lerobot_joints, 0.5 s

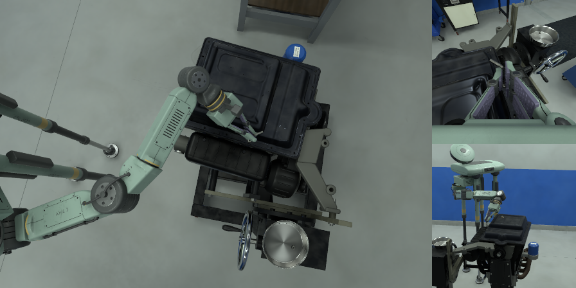R joints -66 105 -95 50 -130 99 90, 388 736 1027, 76 28 -58, 34 -94 0, 4. Torso joints 617. Camera 476 552 1885, -14 9 -99, 56 83 0
{"j1.pos": -66.5, "j2.pos": 104.8, "j3.pos": -94.8, "j4.pos": 50.5, "j5.pos": -130.4, "j6.pos": 99.0, "j7.pos": 89.7, "grip.pos": 3, "t1.pos": 617.3}

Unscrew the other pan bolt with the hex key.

{"j1.pos": -67.8, "j2.pos": 104.5, "j3.pos": -95.1, "j4.pos": 48.1, "j5.pos": -130.3, "j6.pos": 99.6, "j7.pos": 89.6, "grip.pos": 0, "t1.pos": 617.3}
